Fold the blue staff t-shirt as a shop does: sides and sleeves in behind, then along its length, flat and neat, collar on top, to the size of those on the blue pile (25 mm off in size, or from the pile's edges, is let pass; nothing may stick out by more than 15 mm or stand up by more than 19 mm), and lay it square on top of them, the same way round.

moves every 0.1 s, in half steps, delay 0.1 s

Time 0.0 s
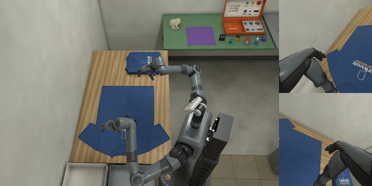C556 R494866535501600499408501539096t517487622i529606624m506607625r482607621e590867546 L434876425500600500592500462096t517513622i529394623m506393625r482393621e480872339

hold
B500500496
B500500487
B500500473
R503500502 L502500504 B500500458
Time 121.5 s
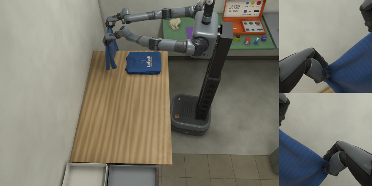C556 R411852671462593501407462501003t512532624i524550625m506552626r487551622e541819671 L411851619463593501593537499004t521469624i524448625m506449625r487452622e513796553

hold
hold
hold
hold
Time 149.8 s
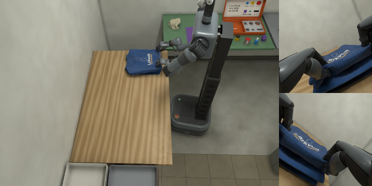C556 R525929669447585501415447501003t512532624i524550625m506552626r487550622e648866652 L524929627449581528585553498003t516465625i524445626m506445626r487450622e540857543

R497496501t505497499i501514500m500513499r499514500
R497496501t504491500i502519500m500516499r499515499
R496498500t503488501i502519499m500514499r499511499
Rm500509500r499508499
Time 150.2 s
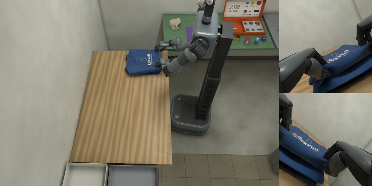C556 R525929670447585501415447501015t516530623i525561625m506563625r486562622e648866652 L524929627449581528585553498003t516465625i524445626m506445626r487450622e540857543

R498498499t500497500i500504500m500503500
R498498499r500503500
R499498497497498501500t500501500i500498500
R499500497493496500500
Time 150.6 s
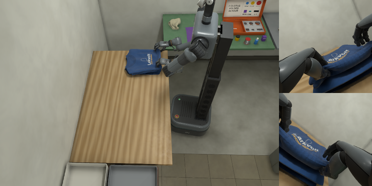C556 R524928670447585501415447501033t517522623i526572625m506571624r485570621e648866653 L524929627449581528585553498003t516465625i524445626m506445626r487450622e540857543

R499500497493494500500i500499500
R499500497493494500500
R499500495493496500500
R498500492493496500500
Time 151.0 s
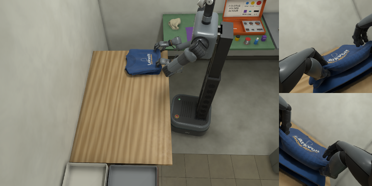C556 R524928669447585495415447501031t517523624i526571625m506571624r485571621e648865658 L524929627449581528585553498003t516465625i524445626m506445626r487450622e540857543

R499500490493496500500
R499500490493496500500
R499500490494496499500
R498500487494496499500
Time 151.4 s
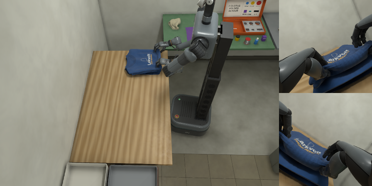C556 R524928667447584489415447502031t517523624i526570625m506571624r485571621e647865661 L524929627449581528585553498003t516465625i524445626m506445626r487450622e540857543

R499500486493494500500
R499500486493494500500
R499500486493496500500
R500500484493496500500
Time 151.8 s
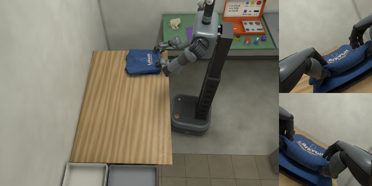C556 R523928664448584483415447501031t517523624i526570625m506571624r485571621e647864664 L524929627449581528585553498003t516465625i524445626m506445626r487450622e540857543

R499502483493496500500
R499502483493496500500
R500500481493496500500
R501500482495496501500
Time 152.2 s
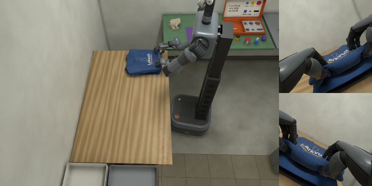C556 R523929660448582477415447502031t517523624i526570625m506571624r485571621e646865665 L524929627449581528585553498003t516465625i524445626m506445626r487450622e540857543

R500500488497496501500
R500500496
hold
hold
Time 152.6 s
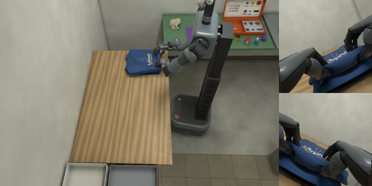C556 R523929657449581473415447501031t517523624i526570625m506571624r485571621e646864666 L524929627449581528585553498003t516465625i524445626m506445626r487450622e540857543

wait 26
Rt500502500i500498500m500498500r500498500
Rt500505500i500495500m500495500r500495500
hold
Rt500505500i500495500m500495500r500495500
Rt500504500i500495500m500495500r500495500
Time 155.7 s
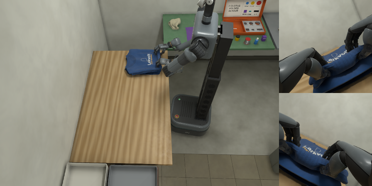C556 R523929657449582473415447501023t517527624i525566625m506567624r486566621e646864666 L524929627449581528585553498003t516465625i524445626m506445626r487450622e540857543

Rt500504500i500495500m500495500r500495500
Rt500504500i500495500m500495500r500495500
Rt500504500i500495500m500495500r500495500
Rt500505500i500495500m500495500r500495500
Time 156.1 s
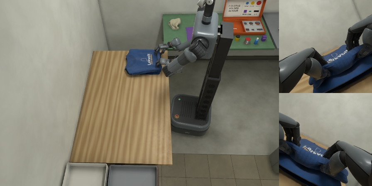C556 R523929657449582473415447501013t517531624i525560625m506561625r486560621e646864666 L524929627449581528585553498003t516465625i524445626m506445626r487450622e540857543

Rt500505500i499494500m500495500r500495500
Rt500506500i499494500m500495500r500495500
Rt500506500i499494500m500494500r500495500
Rt500508499i499493499m500494499r500495500
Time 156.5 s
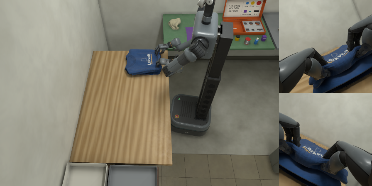C556 R523929657449581473415447501005t516534625i524555626m506556625r487554621e646864666 L524929627449581528585553498003t516465625i524445626m506445626r487450622e540857543

Rt501504499i499492498m500493499r501494500
Rt501507498i500495498m500497498
Rt502518495i499491497m500495497
Rt503529490i499486495m500493496
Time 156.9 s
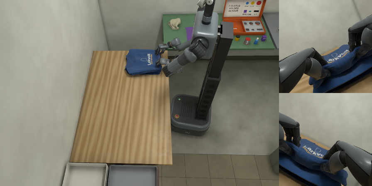C556 R523929657449581473415447501004t516532625i524551625m506553626r487550622e646864666 L524929627449581528585553498003t516465625i524445626m506445626r487450622e540857543

Rt505537485i499482492m500490495
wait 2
R503500499
R503502499
hold
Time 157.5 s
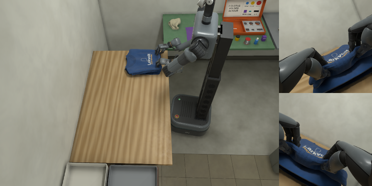C556 R524929657449582473415447501002t516534625i524552625m506554626r487550622e646864666 L524929627449581528585553498003t516465625i524445626m506445626r487450622e540857543

hold
R502500501
R503502499
R503502499
hold
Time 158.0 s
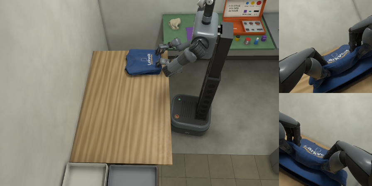C556 R524929657449581473415447501002t516534625i524552625m506554626r487550622e646864666 L524929627449581528585553498003t516465625i524445626m506445626r487450622e540857543

R502500501
R503500499
R503502499
hold
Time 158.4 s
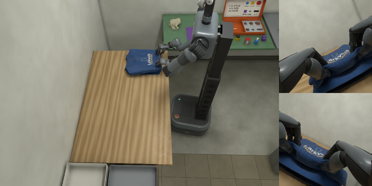C556 R524929657449581473415447501002t516534625i524552625m506554626r487551623e646864666 L524929627449581528585553498003t516465625i524445626m506445626r487450622e540857543

R502500501r501493496
hold
hold
Rr500495498
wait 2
R496494500499500497500 L497492501501500498500
R492486502 L492484502500500496500
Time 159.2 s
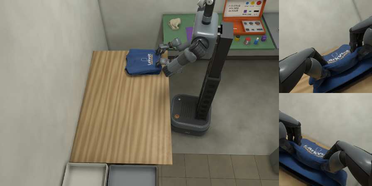C556 R525929657449581473415447501002t516534625i524552625m506554626r487549622e646864665 L524929627449581528585553498003t516465625i524445626m506445626r487450622e540857543

R489480503500502496500 L487480502500500496500
R488478500500500496500 L487480499500500496500
R485476498499500495500r500495498 L487478499500500496500
R483474501499500495500 L484474500500500496500e479480492
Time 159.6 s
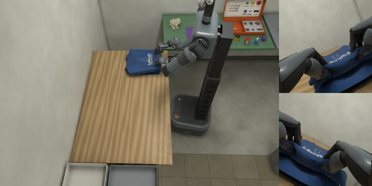C556 R523926658451583473414449501002t516534625i524552625m506554626r487548621e646863670 L522925627452583528586551498003t516465625i524445626m506445626r487451622e537854541

R481472500500500496500 L481472500499498495500
R481472500500500496500 L481472500500500493500
R479472499500500493500 L479472499501500494500
R477470500500500493500 L477470500501500494500
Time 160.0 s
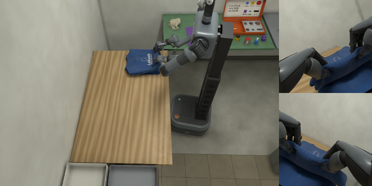C556 R519920658454585473412453501002t516534625i524552625m506554626r487547621e643861678 L518920627455585528588547498003t516466625i524445626m506445626r487451622e533850539

R474468501499500495500 L474470501500500493500
R472468500500500493500 L471468501500500493500e479474488
R471468499500500493500e457472560 L472468500500500493500e479472488
R468466499500500493500e452468560 L469466500501500494500e480472486
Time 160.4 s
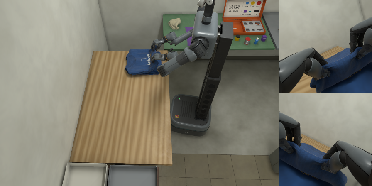C556 R513914658459587473409458501002t516534625i524552625m506554626r487547621e637857689 L513913627460587528591542499003t516466625i524446626m506446626r487451622e529846535

R468466499500498493500 L467468501501500494500
R468466499498498492500 L465466500500500493500
R465464500498500492500 L465464500501500491500
R465462500500500493500 L465462500502500492500
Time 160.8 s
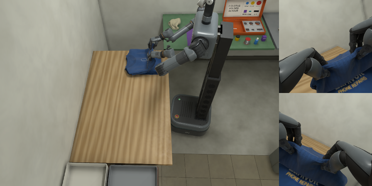C556 R506907658464589472407463501002t516534625i524552625m506554626r487547621e626850701 L506906627465589528593537499003t516466625i524446626m506446626r487451622e525840532

R463462499500500493500 L463464499501502494500e483468485
R463462499499500495500 L462464501501502494500e484466488
R462462501499498495500 L462460501501500494500e486468489
R464460502499498495500 L463460499500500496500
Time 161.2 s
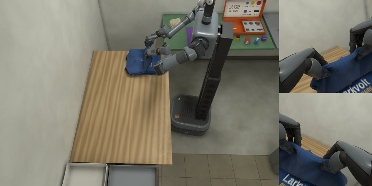C556 R498899658469591471405468502002t516534625i524552625m506554626r487547621e615842709 L498898627470591530595532498003t516466625i524446626m506446625r487451622e522833529

R462458501499500495500 L462460501500500496500
R462458501499500495500 L462460501501500494500
R463458499499500495500 L461458500501500494500
R463458499499500495500 L461456500501500494500e489466491
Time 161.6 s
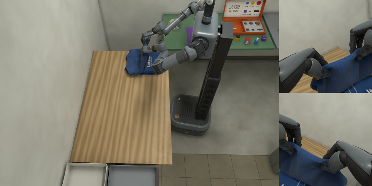C556 R490890658472591470404472501002t516534625i524552625m506554626r487547621e604834713 L490890627474592530596528499003t516466625i524446626m506446625r487451622e520827526

R461456500499498495500 L462458501e489466491
R460458501499498495500 L461458500502500497500e491468492
R460458501499500495500 L460458501503500495500
R461456500 L458458500
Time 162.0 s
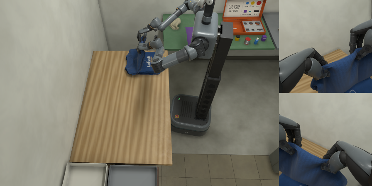C556 R482881658477592469403476501002t516534625i524551625m506554625r487547621e595826715 L481881628477592531597525499003t516466625i524446626m506446625r487451622e517820524

R461458500499500497500 L461458500500502496500
R458458500499500497500 L461458500
R458458500499500497500 L458458500501500498500
R458460500 L458462500e493472503
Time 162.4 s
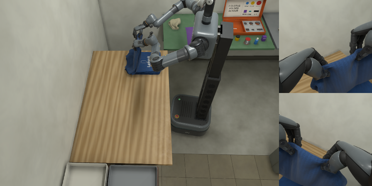C556 R473872658479592468402478501002t516534625i524551625m506554625r487547621e586819715 L472872628480593532598521498003t516466625i524446626m506446625r487451622e516815523

R458462500 L458462500
R460460501500500500500 L456460499
R460458501 L458458500
R458456500 L458456500
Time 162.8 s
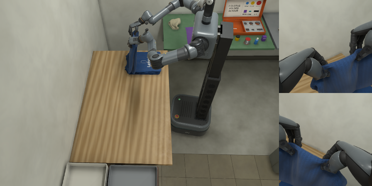C556 R463864659480592468402479501002t516534625i524551625m506554625r487547621e578815713 L462863628481593533598521498003t516466625i524446626m506446625r487451622e515809523

R458456500e468476488 L458456500
R458458500e464474486 L458458500
R458460500501500503500 L458460500501500503500e496478511
R458462500 L460462501e496476511
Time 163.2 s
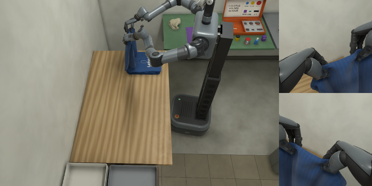C556 R454855659480592468402479501002t516534625i524551625m506554625r487547621e571810710 L453854628481592533598521498003t516466625i524446626m506446625r487451622e514805525

R460466501 L460466501501500503500e495480513
R461474500499500502500 L461474500
R458474500 L458476500501500503500
R458482500501500503500 L458482500
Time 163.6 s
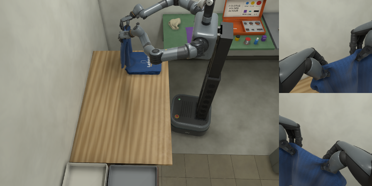C556 R445848659478592467403477501002t516534625i524551625m506554625r487547621e564808706 L444847628479592533597523498003t516466625i524446626m506446625r487451622e513801527

R460490501 L461490500501500503500
R461494500501500503500e470492473 L462494501
R462498501500502504500 L462496501501500503500
R462498501501502505500 L462498501500500504500
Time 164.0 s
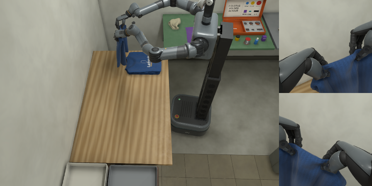C556 R435845659477592467403476501002t516534625i524551625m506554625r487547621e557807700 L435845628478592533597524498003t516466625i524446626m506446625r487451622e513800531

R464502502501500505500 L462502501500498504500
R462498501500500504500 L462500501501498505500
R465500500500500504500 L465500500501500505500
R466498498500500507500 L467500501500500507500
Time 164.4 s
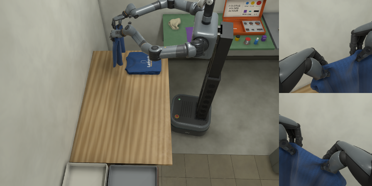C556 R427846659474591468404473501002t516534625i524552625m506554625r487547621e551807693 L426845628475591533596527499003t516466625i524446626m506446625r487451622e512802536

R469500500 L469500500
R471500501501500505500 L472502500500500504500
R471502501501500505500 L472500500500500507500e498500520
R474504501500500504500 L474502501
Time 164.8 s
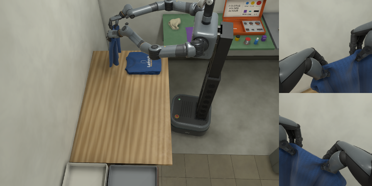C556 R420846659471590468405469501002t516534625i524552625m506554625r487547621e546808686 L419845628472590533595530499003t516466625i524446626m506446625r487451622e512803540

R477502500500500504500 L477500500500500504500
R479500499500502504500 L481502500500500504500
R488500500 L488502500
hold
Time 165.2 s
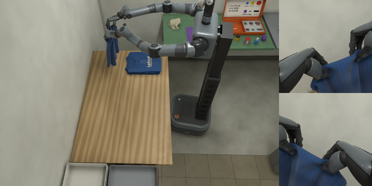C556 R414846659468589468406466501002t516534625i524552625m506554625r487547621e542808679 L414846629469589533594534498003t516466625i524446626m506446625r487451622e512804544

hold
hold
hold
L501498498
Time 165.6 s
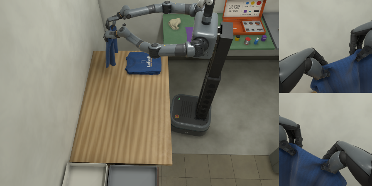C556 R414846659467589468406466502002t516534625i524552625m506554625r487547621e542808678 L413846629468589533594534498003t516466625i524446626m506446625r487451622e512804545

hold
hold
hold
hold
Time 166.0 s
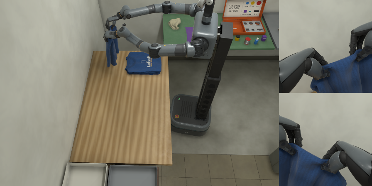C556 R414847659467589468406466502002t516534625i524552625m506554626r487547621e542809678 L413846628468589533594534499003t516466625i524446626m506446625r487451622e512804544

R500498500
hold
hold
hold
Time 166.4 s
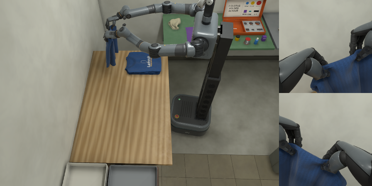C556 R414847659467589468406466502002t516534625i524552625m506554626r487547621e542808678 L413846628468589533594534499003t516466625i524446626m506446625r487451622e512804544

hold
hold
hold
hold
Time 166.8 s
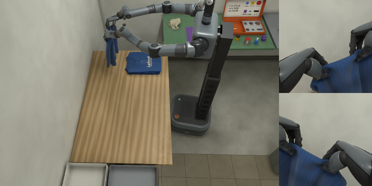C556 R414846659467589468406466502002t516534625i524552625m506554625r487547621e542808678 L413846628468589533594534499003t516466625i524446626m506446625r487451622e512804544

hold
hold
hold
hold
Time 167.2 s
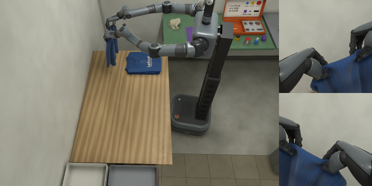C556 R414846659467589468406466502002t516534625i524552625m506554625r487547621e542808678 L413846628468589533594534499003t516466625i524446626m506446625r487451622e512804544

hold
R501500498503498499500 L502500501499500502500
R501500498504498500500 L502500501496500502500
R501500498507500500500 L500502500493502503500
R502502501508500498500 L500502500493502503500
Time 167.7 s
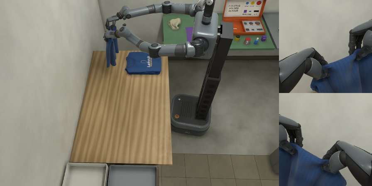C556 R414847659468590470406466500002t516534625i524552625m506554625r487547621e542808678 L413846628467589531594535498003t516466625i524446626m506446626r487451622e512804545

R500502500508498498500 L502502501492500505500
R500502500508498498500 L503502499492500505500
R501502498508498498500 L503502499491502504500
R501502498510498499500 L503502499490502506500
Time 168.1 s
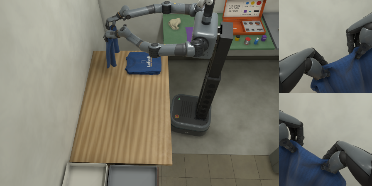C556 R414848660469592475405468497002t516534625i524552625m506554625r487547621e541808676 L413847628465590526592538495003t516466625i524446626m506446626r487451622e512804546

R501502498510498499500 L502502501490502506500
R500502500509498496500 L502504501491502504500
R500502500509498496500 L502502501492500505500
R501502498508498498500 L500504500492500505500
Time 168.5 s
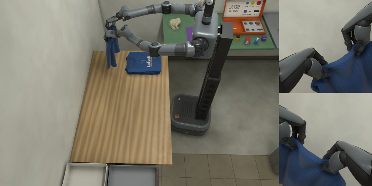C556 R414848660472594481405470493002t516534625i524552625m506554625r487547621e540807675 L413848628462590520591540491003t516465625i524446626m506446626r487451622e512804547

R500502500505498499500 L501504498493500503500
R500500500505498499500 L501500498495500501500
hold
R503500499
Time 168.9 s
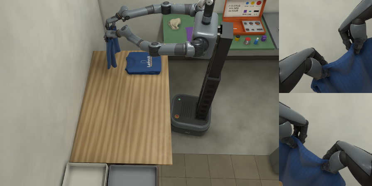C556 R413849660473595485405471491002t516534625i524552625m506554625r487547621e539806673 L413848628460590516590542489003t516465625i524446626m506446626r487451622e512804548

L502500501
hold
hold
hold
